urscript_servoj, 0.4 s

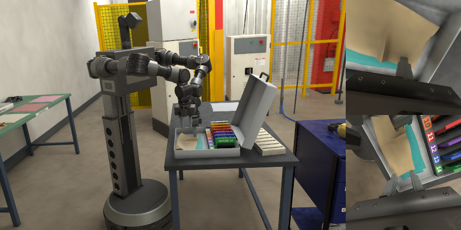R joints 97 11 -113 86 -62 14 52, 544 -75 151, -6 13 -99, 91 41 0, 35. L joints 86 7 -122 90 -57 -4 28, 488 89 24, 0 1 -100, -57 82 0, 0. Torso joints 793. Base. Camera 1345 -1191 662, -59 74 -31, 79 61 -6
servoj([1.6952, 0.1934, -1.9759, 1.5000, -1.0856, 0.2382, 0.9044]) # right
rq_move(174) # right
servoj([1.5069, 0.1200, -2.1371, 1.5752, -1.0018, -0.0703, 0.4886]) # left
rq_move(255) # left
set_torso([0.793])
set_base([0.000, 0.000, 0.0000])

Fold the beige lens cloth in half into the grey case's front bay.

servoj([1.6950, 0.1929, -1.9762, 1.4987, -1.0857, 0.2390, 0.9037]) # right
servoj([1.5005, 0.1253, -2.1400, 1.5793, -0.9972, -0.0796, 0.4868]) # left
set_base([0.000, 0.000, -0.0001])
